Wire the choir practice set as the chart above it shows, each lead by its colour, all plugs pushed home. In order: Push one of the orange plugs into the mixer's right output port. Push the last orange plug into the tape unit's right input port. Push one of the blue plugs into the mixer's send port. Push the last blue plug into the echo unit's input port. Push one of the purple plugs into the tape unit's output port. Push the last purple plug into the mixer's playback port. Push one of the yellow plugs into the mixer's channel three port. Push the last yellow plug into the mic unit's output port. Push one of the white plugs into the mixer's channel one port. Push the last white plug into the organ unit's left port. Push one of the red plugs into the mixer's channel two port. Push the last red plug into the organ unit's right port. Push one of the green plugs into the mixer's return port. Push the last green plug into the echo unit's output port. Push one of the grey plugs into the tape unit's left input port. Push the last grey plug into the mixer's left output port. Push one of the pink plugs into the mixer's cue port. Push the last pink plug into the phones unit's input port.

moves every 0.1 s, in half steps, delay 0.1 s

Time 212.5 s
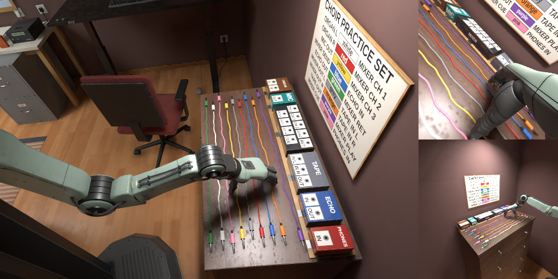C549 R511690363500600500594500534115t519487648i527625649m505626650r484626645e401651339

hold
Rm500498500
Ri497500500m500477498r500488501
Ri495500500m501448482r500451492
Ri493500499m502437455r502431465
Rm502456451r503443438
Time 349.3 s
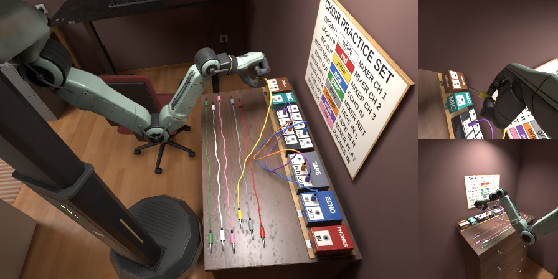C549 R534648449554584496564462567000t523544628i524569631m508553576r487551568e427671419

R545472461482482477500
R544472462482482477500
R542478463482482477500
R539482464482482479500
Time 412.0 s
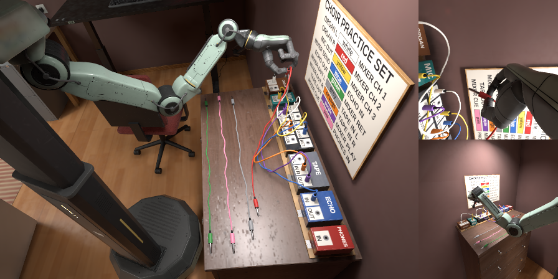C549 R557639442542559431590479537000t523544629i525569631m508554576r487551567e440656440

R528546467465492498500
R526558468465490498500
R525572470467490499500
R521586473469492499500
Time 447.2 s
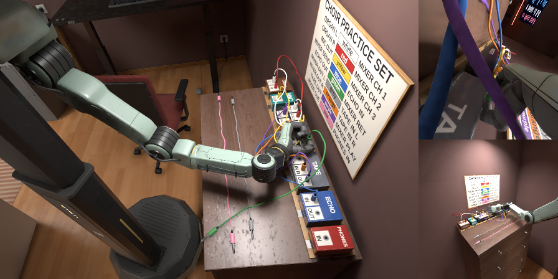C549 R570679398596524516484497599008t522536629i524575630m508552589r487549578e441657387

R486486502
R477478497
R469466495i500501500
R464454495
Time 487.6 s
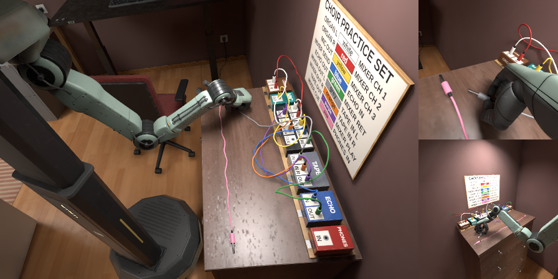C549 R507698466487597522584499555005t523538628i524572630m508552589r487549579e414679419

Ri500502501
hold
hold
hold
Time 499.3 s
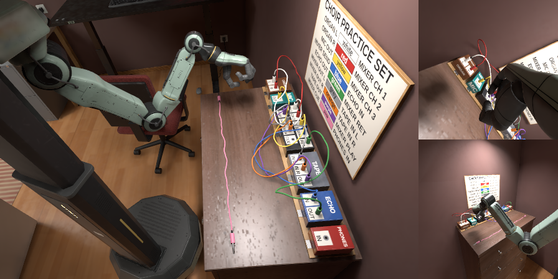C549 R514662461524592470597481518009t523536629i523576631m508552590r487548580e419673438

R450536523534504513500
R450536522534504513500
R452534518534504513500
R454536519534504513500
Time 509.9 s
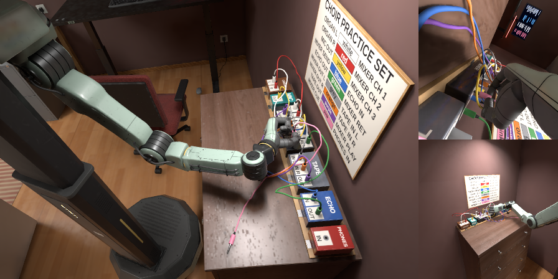C549 R558674403593524528471498596000t522544628i525569630m508554575r487551568e434663388

R500514500
R500518500
R500520500
R500524500
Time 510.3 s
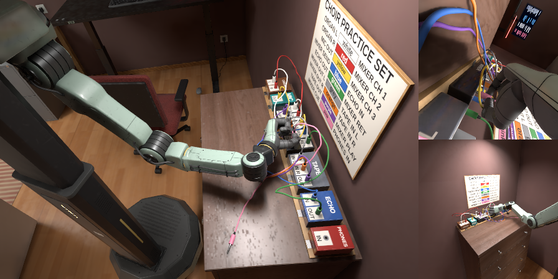C549 R558675403593523528471499596000t521544628i525569630m508554575r487551568e434663388

R500526500
R500528500t505519490i504480489
R502526501
R499524502
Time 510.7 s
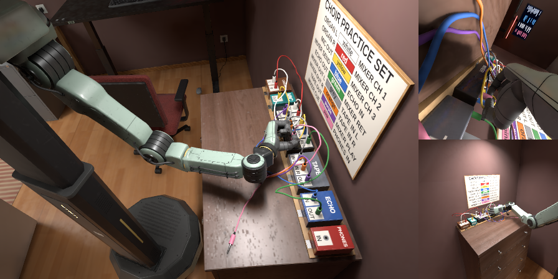C549 R558678403593523528471498596000t520544628i524569631m508554575r487551568e434663388

R499522502
R502526501
Rt505520489i504480487
hold
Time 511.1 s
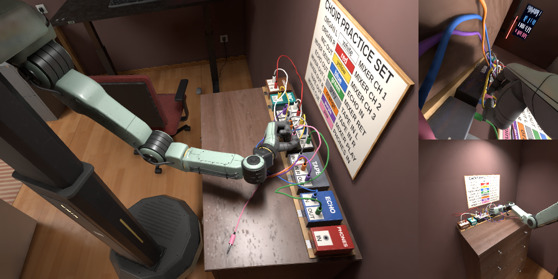C549 R558679403593523528471498596000t519544628i524569631m508554575r487551568e435662388

hold
hold
hold
hold
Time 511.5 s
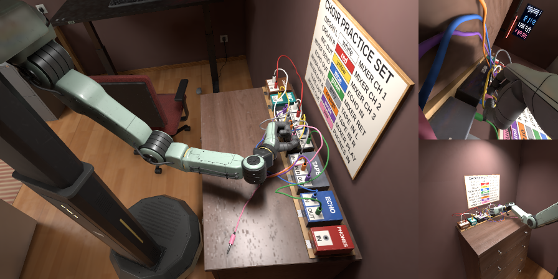C549 R558679403593523528471498596000t519544628i525569631m508554575r487551568e435663388

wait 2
R501522503
R501516503t506517491i503482489m500500502r500500501
R501508503t505507496i501493495m500499506r500498505
R502504501t504495501i499504499m500499510r500497509
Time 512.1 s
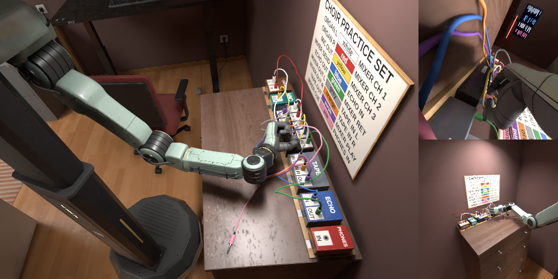C549 R558679403593523528471498596000t519544628i525569631m508554576r487551568e434663388

R502500501t503492502i499508500m500501509r500500508
R499498502t502491502i499508500m500500504r500499507
R499494502t501493501m500500503
R496494500i500501500m500500502r500499502
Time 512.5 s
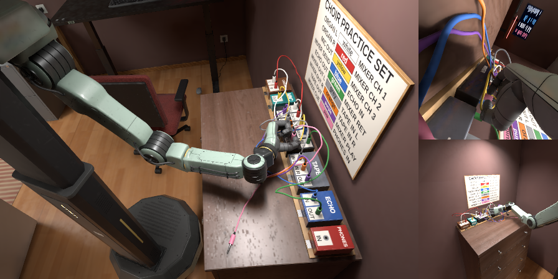C549 R558679403593524528471499596008t522537629i524576630m508554586r487549578e434663388

R492490498m500499503
R485486494t500499500
R479480493t500501499
R471468491t499502499
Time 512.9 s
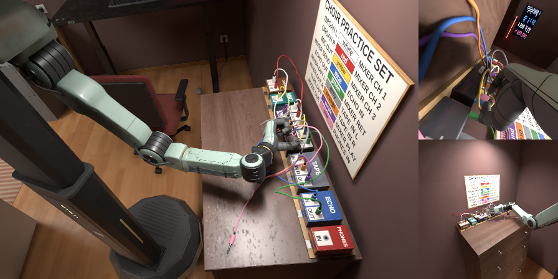C549 R556677403593524528471499596012t523534629i524577630m508552589r487548580e433664388

R465456489t499502500
R470446489500502500500
R480442487500506500500
R484434478499514502500
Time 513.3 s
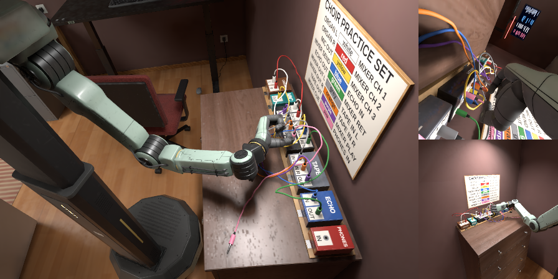C549 R549667400593524527472499596010t522536629i524577630m508552589r487548580e428667388

R488428467496522503500
R492434460498530504500
R495450457498534504500
R495466457497536505500
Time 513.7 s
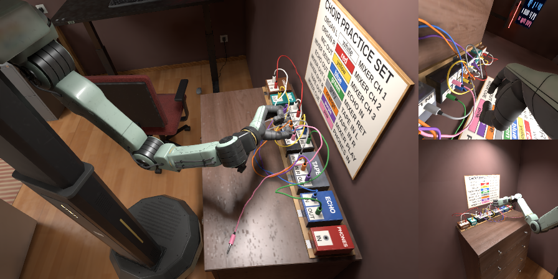C549 R547653393596527511488500599010t522536629i524577630m508552589r487548580e426669387

R495474457500536504500
R491482457501536503500
R485488456501536503500
R477494457503536504500
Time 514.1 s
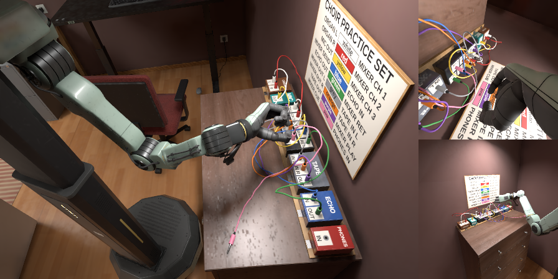C549 R545647382594531485516501599010t522536629i524577630m508552589r487548580e423671389

R472498454505536503500
R469506452505536503500
R466510453505536503500
R461512453505536503500
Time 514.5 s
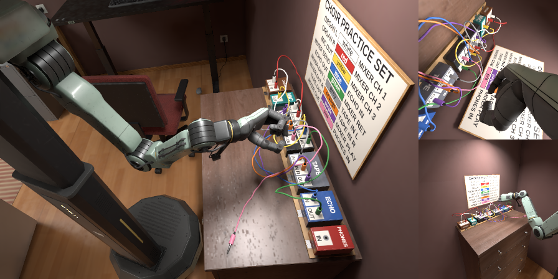C549 R539646370586534461542498591010t522536629i524577630m508552589r487548580e417675391

R458516451505536503500
R458518451505536503500
R458522451507536504500
R457524448509536505500
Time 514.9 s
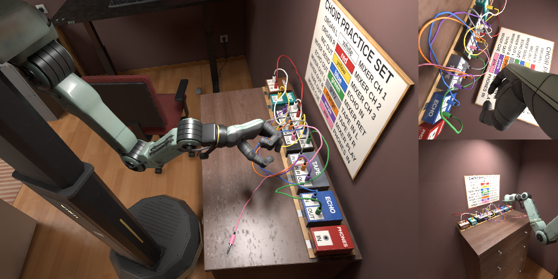C549 R530650358572538442565495576010t522536629i524577630m508552589r487548580e410679394

R457524448507536504500
R456526450506536505500
R458526451506536505500
R460526452506536505500
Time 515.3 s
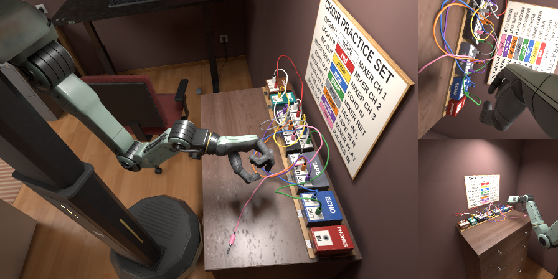C549 R519655346552544427583493555010t522536629i524577630m508552589r487548580e404682396

R461528453506536505500
R462530456506536505500
R464530456506536505500
R465530459504536505500
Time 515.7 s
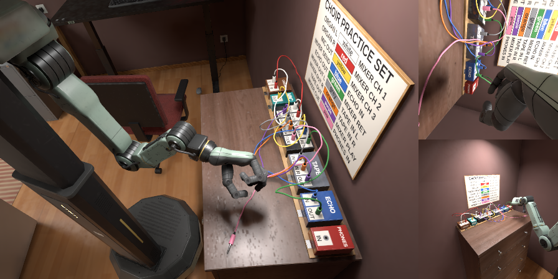C549 R510661335530550419595493531010t522536629i524577630m508552589r487548580e402683398

R466532462504536505500
R467534465504536505500
R468538465504536505500
R468546465504538505500
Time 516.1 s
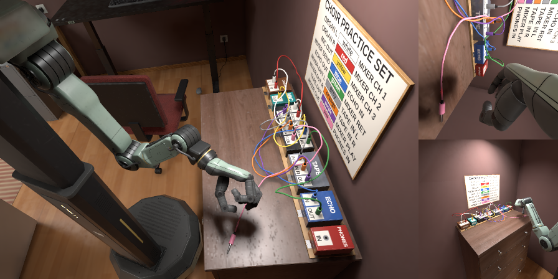C549 R501668326506554416600495504010t522536629i524577630m508552589r487548580e402683398

R472554467503536504500
R481560476503526504500
R489558487501514503500
R494536495499506502500
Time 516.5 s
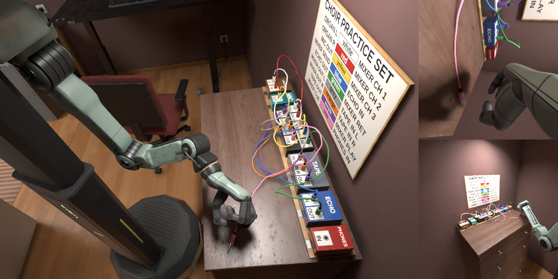C549 R494679319484556419598497478010t522536629i524577630m508552589r487548580e402683399

hold
hold
hold
R502518501502506501500t500501500i499499500
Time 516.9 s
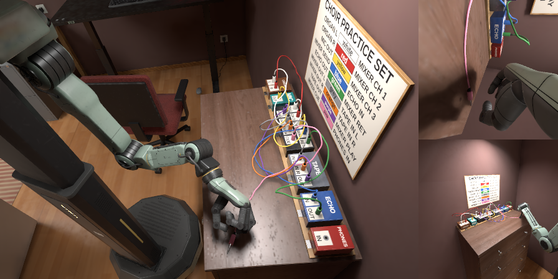C549 R493684318481556419597498476010t522536629i524577630m508552589r487548580e401683399

R503534499502512501500
R503540499500512500500t501504498i501496498m500500499r500500499
R503542499500508500500t501500500i500499500m500500501r499500500
R501536498500504500500m500500501r499500500
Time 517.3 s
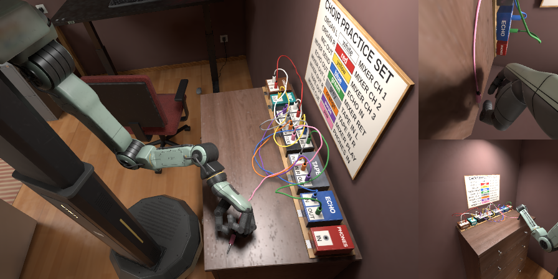C549 R493691318475556421595498468006t522538628i524575629m508552589r487548579e402683399

R500524500t501505498i501494498m500500498r500500498
R497516501t499500500i500499500m500501500r501500500
R500512500500500500500t499500500i500499500
R500506500t500505499i501496499m500500499r500500499
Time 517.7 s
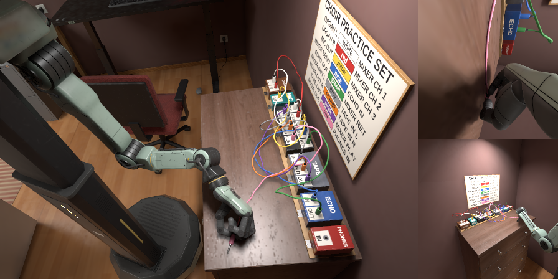C549 R493696318474556422594498467004t523539628i524572629m508553589r487548579e401683400

Rt500500501i500501501m500500501r500500501
Rt500501500i500500501m500499500
Rt500497501i499502501m500500499r500500499
Rt500499500i500499500m500500499r500500499
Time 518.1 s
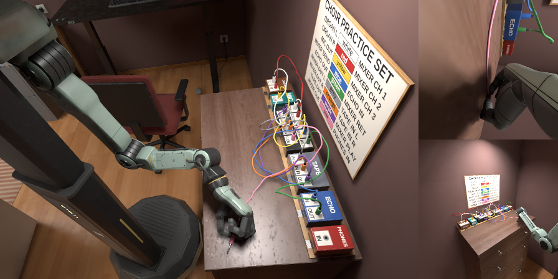C549 R493697318474556422594498467003t522540628i524572630m508552589r487548580e401683400

Rt500503499i500496499m500500498r500501498
Rt501507497i501493497m500500496r500500497
Rt501509496i501492496r500500496
Rt501508497i501493497m500500496
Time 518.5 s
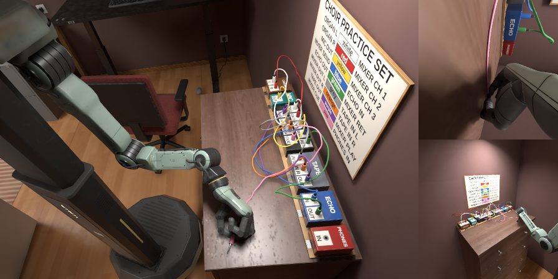C549 R493697318474556422594498467000t522541627i524570629m508552585r487549576e401683400

Rt501508497i501493497m500500496r500500497
Rm500500496r500500497
Ri501492497m500500496r500501497
Rt501509497m500500496r500501497
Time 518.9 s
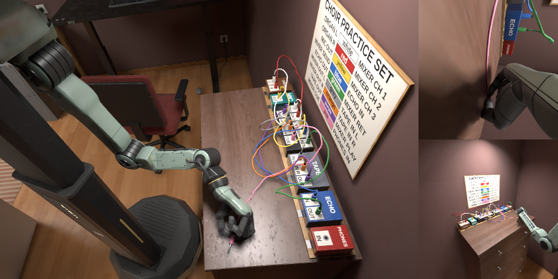C549 R493697318474556422594498467000t522542628i524570629m508552580r487549572e401683400

Rt502511495i502490495r500501497
Rt502513494i502488494m500501498
Rt502515493i503486493r500501498
Rt502517491i503484491m500501499r500502499
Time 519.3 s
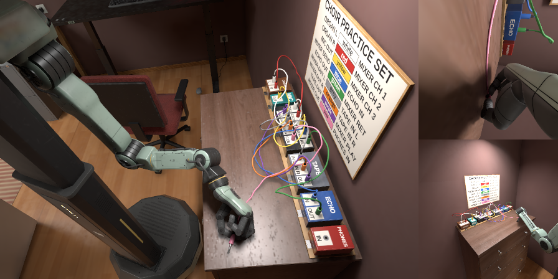C549 R493697318474556422594498467000t522542628i524570630m508553577r487550569e401683400

Rt503519490i504483490
Rt503519489i501482489r499501499
hold
hold
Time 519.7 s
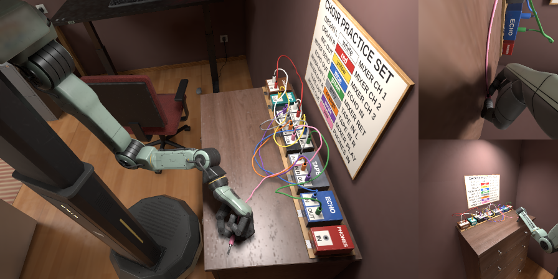C549 R493697318474556422594498467000t522543628i524570630m508554576r486552567e401683400

R500492500
R500480500
R504460497501500498500t503518490i503483490
R508442497505502496500t502514492i502487492m500501499r500501499
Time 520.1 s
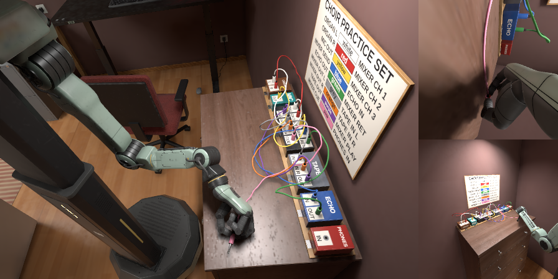C549 R493694318474556422595498467000t522543629i525570630m508554576r486552567e401683400

R522426493511506488500t502509495i501491495m500501498
R532422490516510481500t502508496i502492496
R542430488521512477500t502511494i502490494m500499500
R545446487524510476500t501509496i501492496r500499501
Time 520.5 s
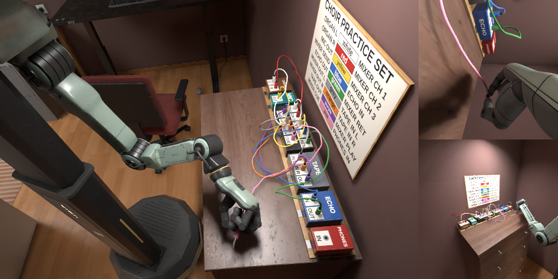C549 R499678317477566429592492462001t522542629i525569630m508555574r486553566e410679396

R546454486524510476500i501492496m500500501
R546458486524512476500
R548460486524510476500t502510495i502491495
R552458487524510476500
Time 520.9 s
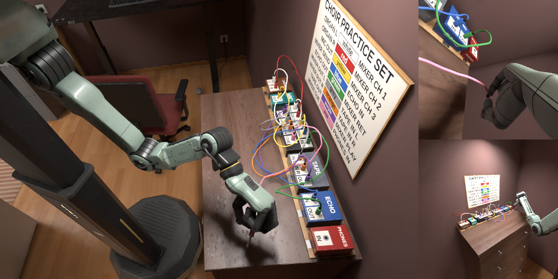C549 R510669314485582444586483452001t522542629i524569630m508554575r486552567e422671389

R552456487525510477500t502512493i502489494
R552456487526508475500t502514492i502487493
R554454487526508475500t503516491i503485492
R557452487525508477500t503518490i504484490
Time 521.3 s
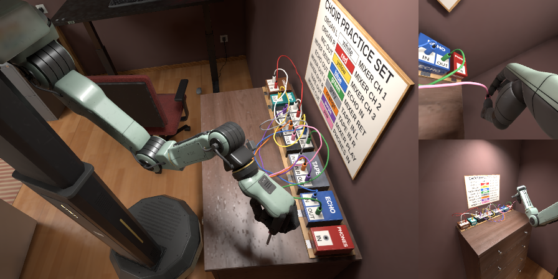C549 R522660312496593463579480442001t522542629i524569630m508554575r486552567e433662381

R557452489525508477500t503520489i504482489
R558456492526508475500t503520488i504482489
R557462494526508475500
R552470496526508475500
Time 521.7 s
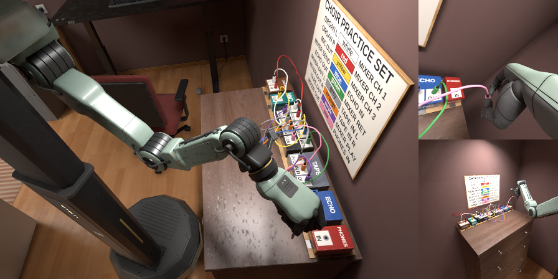C549 R536650311511598482571480433000t522542629i524569630m508554575r486552567e441650373

R548482498525508477500
R544496498525508477500
R539512498527508478500
R535524498529508479500
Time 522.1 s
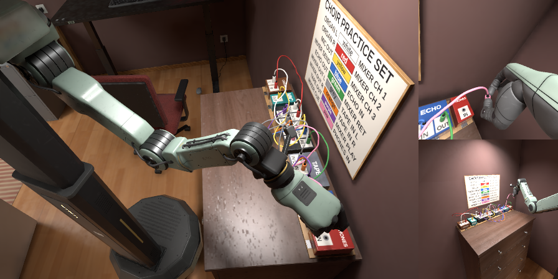C549 R547647311526596501563483424000t522542629i525569630m508554575r486552567e445642369

R532536499528508481500
R530548500528508481500
R527564500530510482500
R522576500527510483500
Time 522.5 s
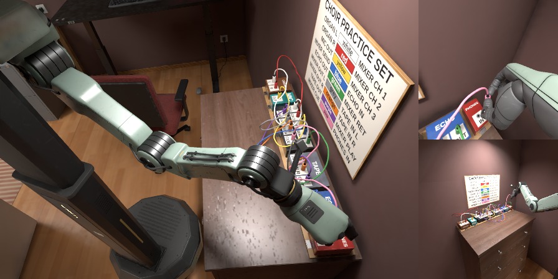C549 R555656312540590520556493418000t522542629i525569630m508554575r486552567e445640366

R515574501518506487500
R508564502511504492500
R502538501
hold
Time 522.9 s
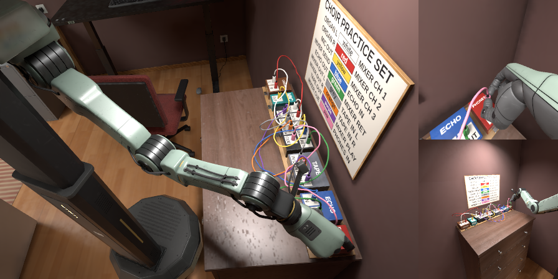C549 R559670312547583530552501415000t522542629i525569630m508554575r486552567e442643365

Rt503518489i503484490
Rt502514492i502487493m500500499r500501499
R499502502t502510495i501491495
Rt502509496i501492496
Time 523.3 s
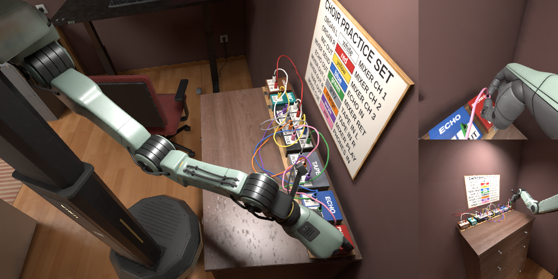C549 R559670312548583529552500415000t522542629i524569630m508554575r486552567e442644365

hold
R500500500m500500501r500499501
R498504499502500501500
R498508499
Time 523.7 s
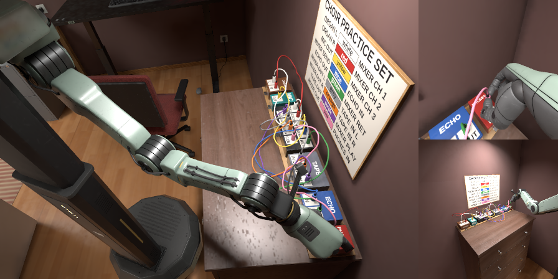C549 R559671312548583529552500415001t523542629i525569630m508554575r486552567e442644365

R498512499503500499500
R497512501
R497512501502500501500
R500510500
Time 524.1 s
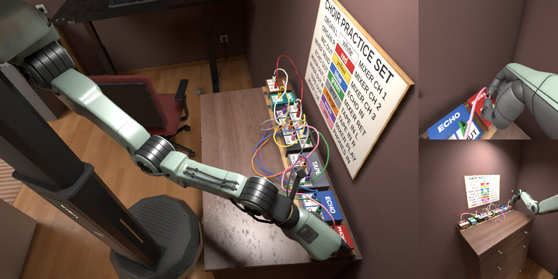C549 R558673312548582531552501415001t523542629i525569630m508554575r486552567e441644365

R500510500t501510495
R499512502t502512493i502489494
Rt502514492i502488493
Rt502516492i503486492
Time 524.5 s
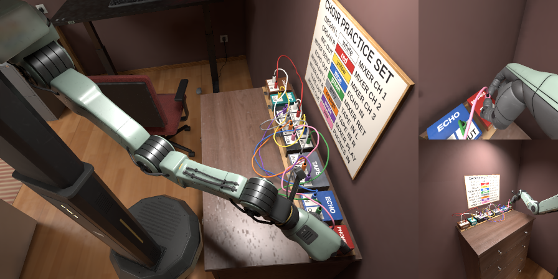C549 R558674312548582531552502415001t523542628i525569630m508554575r486552567e441644365

Rt502518491i503484491
R502508501t502519489i501482489
Rt503515492i500485491
Rt503511494i501489494m500500499r500501499
